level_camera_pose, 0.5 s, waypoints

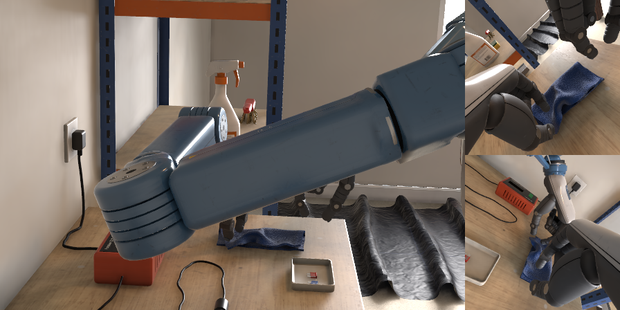R 188 498 1532, -14 99 3, -98 -14 16, 12, tips 22 43 177, 28 89 178, 3 62 106, -14 57 93, -30 56 85. L 15 545 1541, 2 100 4, -30 4 -95, 10, tips 21 -45 176, 30 -91 178, 2 -62 106, -14 -57 94, -31 -55 85. Camera 589, 1 24 97, 100 -3 0
R547624633486599503402486516012t500500500i500500500m500500500r500500500l500500500 L504636635502600504470504405010t500500500i500500500m500500500r500500500l500500500

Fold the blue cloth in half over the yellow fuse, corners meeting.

Rt500499500i502502500m497499500r500500499 L503639636502600506474507404011t500500501i500500501m499500500r499500500l501500500
